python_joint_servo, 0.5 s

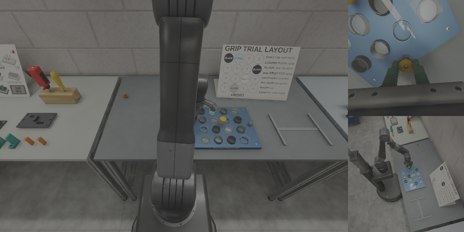R joints 5 32 111 0 37 117, 415 -97 62, 0 0 -100, -85 53 0, 29. Torso joints 451. Base. Head 0 49. Camera -91 0 670, 66 0 -75, 0 -100 0
arm.servo_j([0.089, 0.557, 1.940, 0.000, 0.645, 2.045])
arm.gripper.move(0.029)
torso.move(0.451)
base.move(0.000, 0.000, 0.000)
head.move(-0.001, 0.851)

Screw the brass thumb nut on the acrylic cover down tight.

arm.servo_j([0.090, 0.558, 1.941, 0.002, 0.644, 2.908])
arm.gripper.move(0.000)
head.move(-0.003, 0.850)
